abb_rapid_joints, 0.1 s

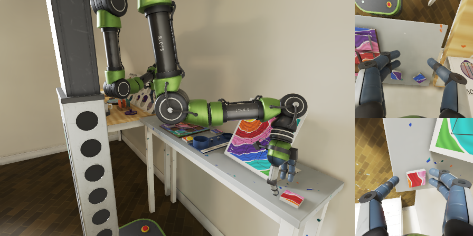R joints 40 1 96 -27 -111 -51, 352 -501 51, 20 -10 -98, 98 12 18, 62, tips 0 -40 145, 12 39 146, -12 39 146. L joints 23 -6 115 -36 -91 -120, 393 420 130, 0 0 -100, 1 100 0, 56, tips 0 37 145, 12 -36 146, -12 -36 146. Torso joints 762. Base. Camera -198 -737 420, 53 79 -30, 83 -56 0
T_ROB_R: MoveAbsJ [40.1,0.8,95.9,-27.2,-111.3,-50.9], vmax, fine, tool0;
T_ROB_R: g_MoveTo 61.7;
T_ROB_R: Set_thumb [0.0,-39.9,145.1];
T_ROB_R: Set_index [11.5,38.9,146.2];
T_ROB_R: Set_middle [-11.5,38.8,146.1];
T_ROB_L: MoveAbsJ [22.6,-5.6,114.8,-36.0,-90.9,-119.8], vmax, fine, tool0;
T_ROB_L: g_MoveTo 55.9;
T_ROB_L: Set_thumb [0.0,37.0,145.5];
T_ROB_L: Set_index [11.5,-36.0,146.4];
T_ROB_L: Set_middle [-11.5,-35.9,146.3];
Set_torso [762.0];
Set_base [0.0,0.0,0.0];

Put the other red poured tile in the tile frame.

T_ROB_R: MoveAbsJ [40.6,8.1,86.1,-30.5,-111.9,-52.2], vmax, fine, tool0;
T_ROB_R: g_MoveTo 62.3;
T_ROB_R: Set_thumb [0.0,-40.2,145.2];
T_ROB_R: Set_index [11.5,39.2,146.2];
T_ROB_R: Set_middle [-11.5,39.2,146.2];
T_ROB_L: MoveAbsJ [22.7,-5.7,114.9,-35.9,-90.8,-119.9], vmax, fine, tool0;
T_ROB_L: g_MoveTo 55.8;
T_ROB_L: Set_index [11.5,-36.3,146.4];
T_ROB_L: Set_middle [-11.5,-36.2,146.3];
